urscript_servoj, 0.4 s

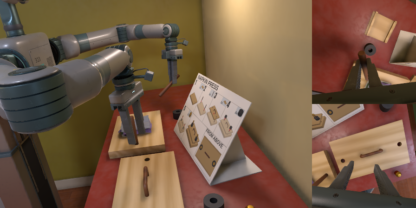R joints 92 54 -92 132 -92 90 -77, 466 -253 188, 5 -2 -100, -42 -91 0, 59. L joints 93 46 -93 90 99 -87 74, 641 285 193, -7 -12 -99, 51 -86 6, 16. Torso joints 749. Base. Camera 557 -965 565, -2 93 -36, 99 -3 -14
servoj([1.6052, 0.9497, -1.6000, 2.3065, -1.6101, 1.5696, -1.3464]) # right
rq_move(138) # right
servoj([1.6168, 0.8036, -1.6222, 1.5720, 1.7364, -1.5221, 1.2936]) # left
rq_move(222) # left
set_torso([0.749])
set_base([0.000, 0.000, 0.0000])

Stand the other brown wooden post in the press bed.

servoj([1.6430, 0.8420, -1.6353, 1.7587, 1.6227, -1.5345, 1.1839]) # left
rq_move(254) # left
set_base([0.000, 0.000, -0.0002])
